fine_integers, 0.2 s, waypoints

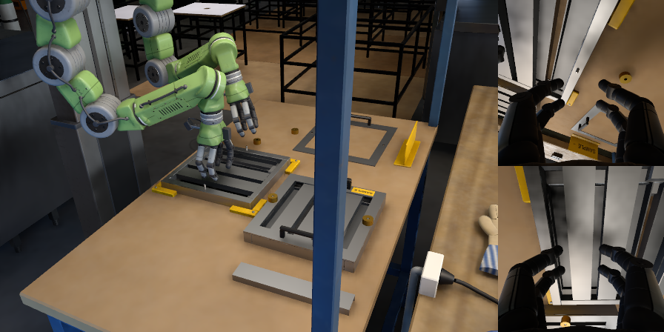R 381 -60 62, -1 0 -100, -2 100 0, 54, tips 18 -35 147, 18 36 147, -18 36 147, -18 -35 147. L 377 144 99, 32 -6 -95, -37 91 -18, 51, tips 18 33 146, 18 -34 146, -18 -34 146, -18 33 146. Base. Camera 1030 -998 709, -44 75 -49, 88 47 -5
38117,-6047,6174,384,-31296,15,5417,1846,-3463,14689,1842,3554,14673,-1842,3556,14686,-1842,-3485,14666,37712,14433,9885,-5783,27680,-1769,5140,1846,3338,14584,1842,-3403,14615,-1842,-3420,14639,-1842,3329,14615,0,0,0

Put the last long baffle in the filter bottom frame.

37882,-6161,6306,384,-31319,10,5396,1846,-3458,14697,1842,3520,14671,-1842,3585,14682,-1842,-3438,14687,37503,14382,9970,-5776,27659,-1766,5161,1846,3300,14588,1842,-3452,14619,-1842,-3404,14643,-1842,3331,14619,786,200,1
